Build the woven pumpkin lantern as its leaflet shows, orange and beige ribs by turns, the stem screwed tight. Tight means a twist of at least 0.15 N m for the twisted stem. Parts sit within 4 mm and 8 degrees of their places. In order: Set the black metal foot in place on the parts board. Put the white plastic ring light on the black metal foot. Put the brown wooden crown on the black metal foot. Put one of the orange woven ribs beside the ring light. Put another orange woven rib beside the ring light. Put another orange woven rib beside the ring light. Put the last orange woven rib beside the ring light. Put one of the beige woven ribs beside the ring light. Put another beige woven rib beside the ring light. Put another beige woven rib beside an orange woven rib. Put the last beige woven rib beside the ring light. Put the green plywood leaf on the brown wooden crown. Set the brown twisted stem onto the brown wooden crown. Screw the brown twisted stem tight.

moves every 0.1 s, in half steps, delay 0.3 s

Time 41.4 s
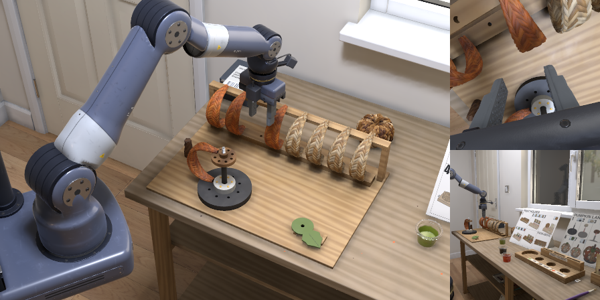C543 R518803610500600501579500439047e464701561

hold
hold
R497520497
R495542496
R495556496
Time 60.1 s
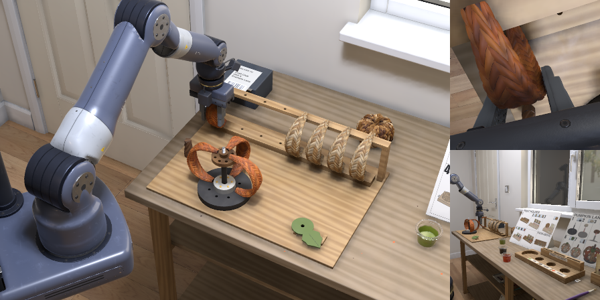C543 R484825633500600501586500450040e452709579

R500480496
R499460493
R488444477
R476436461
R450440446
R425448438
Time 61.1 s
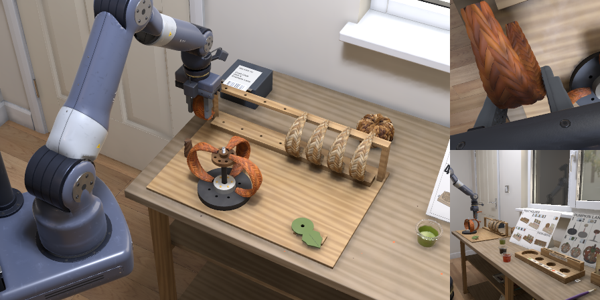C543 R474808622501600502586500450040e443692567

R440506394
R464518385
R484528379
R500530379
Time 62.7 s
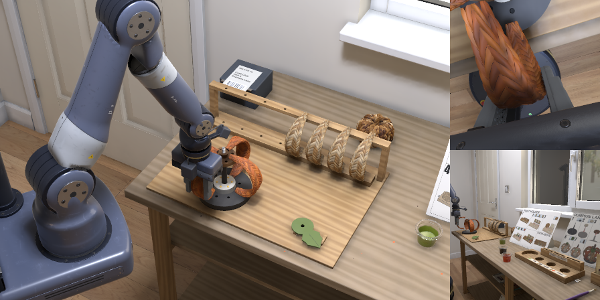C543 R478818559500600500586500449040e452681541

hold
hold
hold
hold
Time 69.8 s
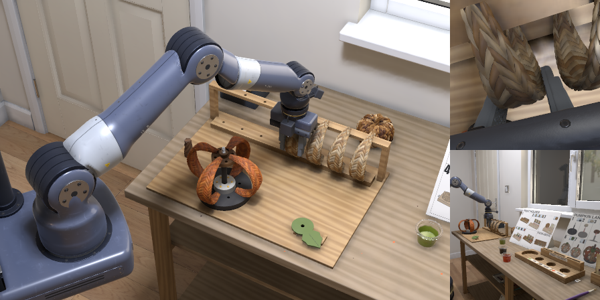C543 R536825603501600501587500450040e479719561

R463426466500508500500
R447424463500512500500
R425430462499520502500
R405438463499528502500
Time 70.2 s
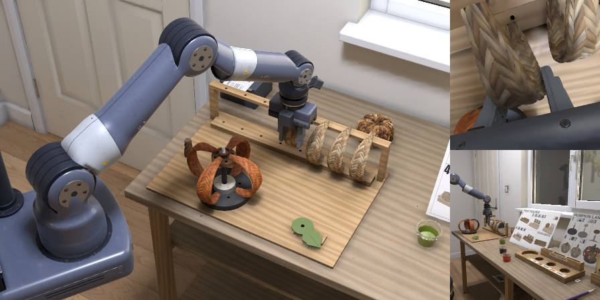C543 R534813600501600501586500449040e475710557

R395448466499530502500
R392454467499532502500
R390456466499534502500
R390456466499534502500
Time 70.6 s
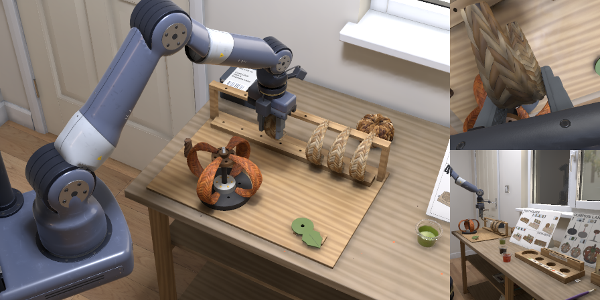C543 R519798591501600501577500436040e462692550

R390454466499534502500
R390454466499534502500
R390458466499532502500
R396464468499532502500
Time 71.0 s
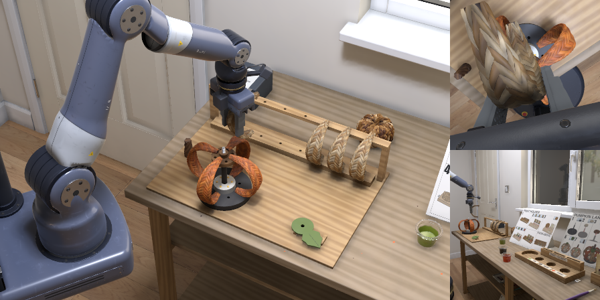C543 R495789584501600501559500419040e444678541

R413482474499528502500
R437506480499522502500
R464534488501516503500
R486556496502508501500
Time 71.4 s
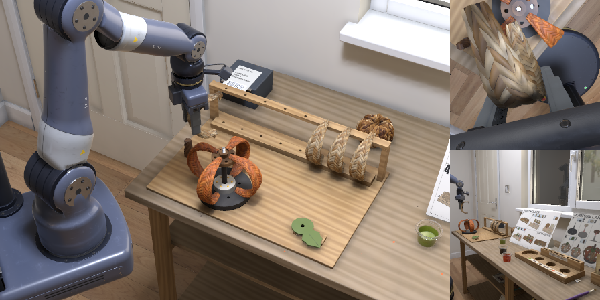C543 R472780576501600500537500407040e425669528

R504566502500504500500
R512568503
R514570502
R516572503
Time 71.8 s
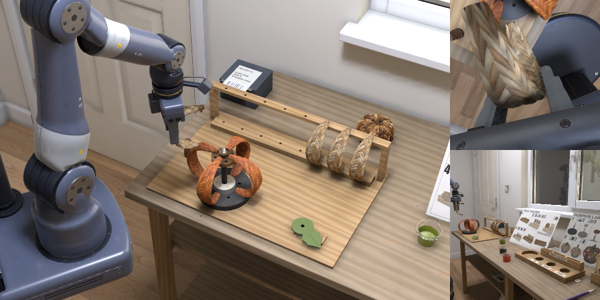C543 R463786574500600500526500403040e423669527

R516570503
R516570503
R514566502
R512556503
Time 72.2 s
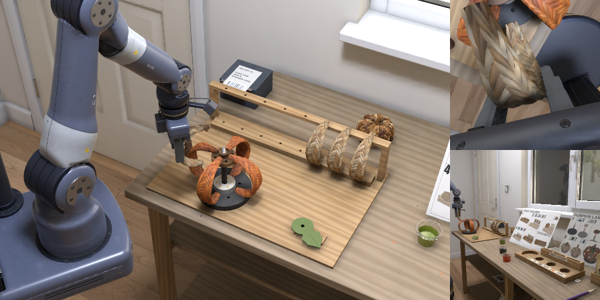C543 R465802575500600500525500403040e434674539

R508544501
R504530500
R501514498
hold
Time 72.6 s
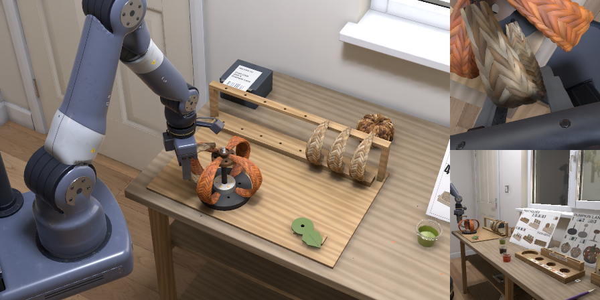C543 R469817576500600500525500403040e445681550

hold
hold
hold
R501500498
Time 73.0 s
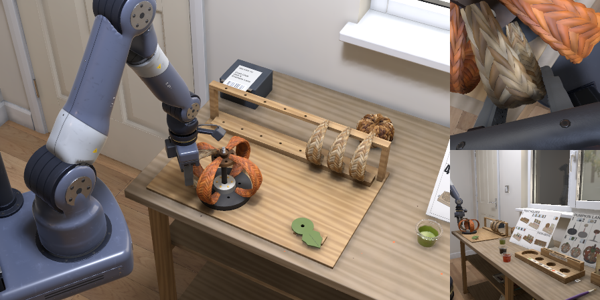C543 R469821576500600500525500403040e448684552

R501504498
R501508498
R500510500
R500510500
R501510498
R499510497
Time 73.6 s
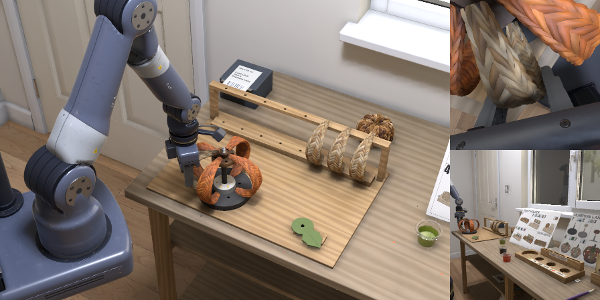C543 R469822576500600500525500403040e448685553

R499506497
hold
hold
R501500498500500500510
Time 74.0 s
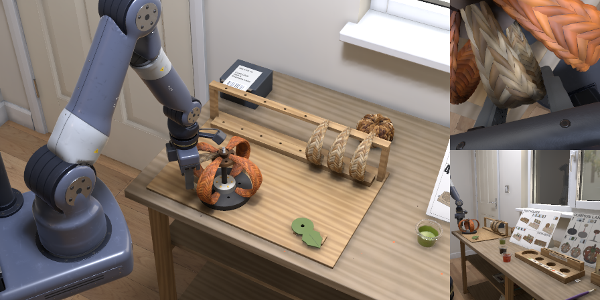C543 R470825576500600500525500403040e450687555

R501500498500500500507
hold
hold
R495486498
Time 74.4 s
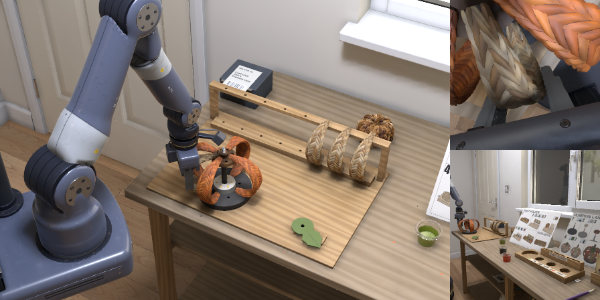C543 R469825576500600500525500403045e450687555

R488464497
R483438494
R481416494
R487406494500496500500
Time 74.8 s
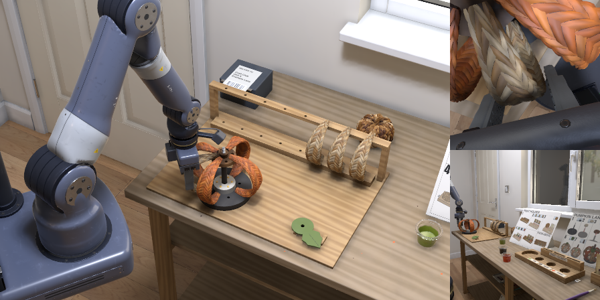C543 R469823576500600500525500403047e449686554

R505408498500492500500
R537428506500486500500
R570454514500478500500
R598478520500472500500
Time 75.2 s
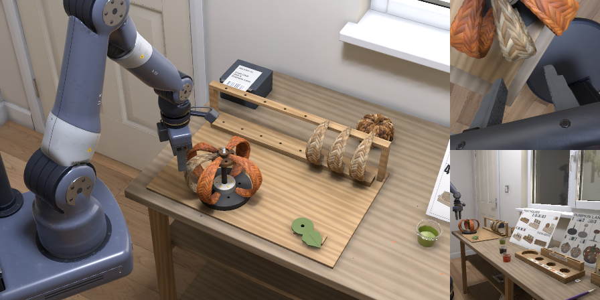C543 R466804575501600501527500404047e437676542

R616494524500468500500
R623502525500468500500
R623504525500468500500
R627504525500466500500
